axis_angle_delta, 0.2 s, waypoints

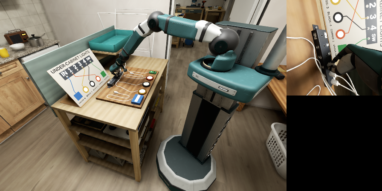R 275 -695 69, -35 -35 -87, 81 -58 -10, 0, tips 16 36 124, 17 58 125, 7 45 62. Base. Camera 696 268 644, -46 -63 -62, -80 60 -2

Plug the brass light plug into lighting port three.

position: -0.2 -0.1 0.3; rotation: 0.99 0.14 -0.02 0.2; gripper: 0.0; thumb: 0.7 2.2 -0.8; index: 0.3 -2.2 -0.9; middle: 0.0 0.0 0.0
base: 0.0 0.0 0.0
